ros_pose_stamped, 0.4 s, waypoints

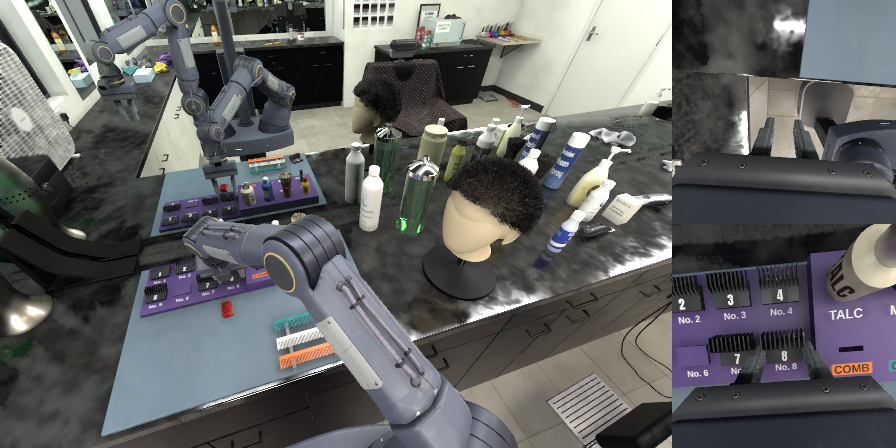R 603 116 43, 28 0 -96, 0 -100 1, 49. L 263 419 242, 0 0 -100, 0 -100 0, 25. Base. Camera 53 -23 683, 71 -22 -67, -29 -96 0
right_pose: {position: {x: 0.6034, y: 0.1156, z: 0.0428}, orientation: {x: 0.990, y: 0.003, z: 0.143, w: 0.003}}
right_gripper: {position: 0.0494}
left_pose: {position: {x: 0.2629, y: 0.4191, z: 0.2421}, orientation: {x: 1.000, y: -0.002, z: 0.000, w: 0.001}}
left_gripper: {position: 0.0249}
base: {forward: 0.0000, left: 0.0000, turn_left: 0.000}

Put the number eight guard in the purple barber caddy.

right_pose: {position: {x: 0.6035, y: 0.1159, z: 0.0382}, orientation: {x: 0.990, y: 0.003, z: 0.143, w: 0.003}}
right_gripper: {position: 0.0445}
left_pose: {position: {x: 0.2628, y: 0.4191, z: 0.2422}, orientation: {x: 1.000, y: -0.002, z: 0.000, w: 0.001}}
base: {forward: 0.0001, left: 0.0000, turn_left: 0.000}
